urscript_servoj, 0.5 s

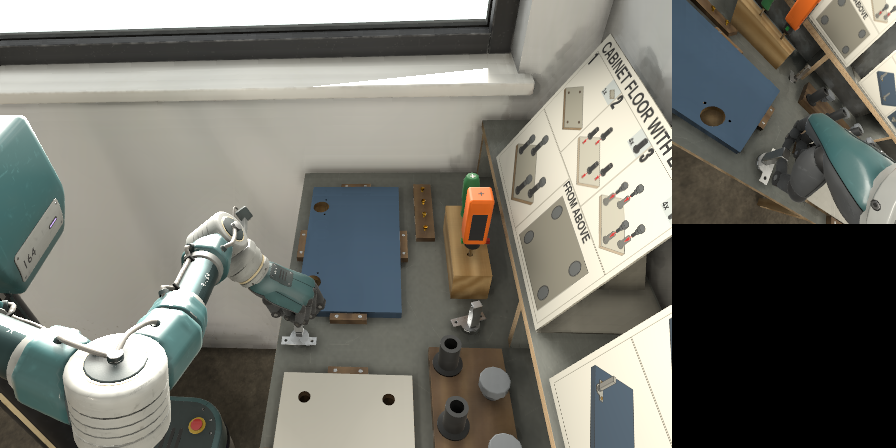R joints 90 22 -108 114 45 -82 97, 492 32 65, 0 -10 -100, 100 4 0, 4, tips 18 32 107, 19 60 108, 6 43 68, -10 40 60, -21 39 54. Torso joints 685. Base. Camera 659 -519 851, -11 71 -70, 99 9 -6
servoj([1.5640, 0.3785, -1.8930, 1.9847, 0.7778, -1.4238, 1.6997])
rq_move(243)
set_thumb([0.018, 0.032, 0.107])
set_index([0.019, 0.060, 0.108])
set_middle([0.006, 0.043, 0.068])
set_ring([-0.010, 0.040, 0.060])
set_little([-0.021, 0.039, 0.054])
set_torso([0.685])
set_base([0.000, 0.000, 0.0000])

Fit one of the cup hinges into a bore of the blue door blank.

servoj([1.6252, 0.3913, -1.8443, 2.0147, 0.8578, -1.4564, 1.6697])
rq_move(255)
set_thumb([0.018, 0.038, 0.103])
set_index([0.020, 0.051, 0.104])
set_middle([0.006, 0.044, 0.064])
set_ring([-0.010, 0.042, 0.056])
set_little([-0.021, 0.040, 0.052])
set_torso([0.687])
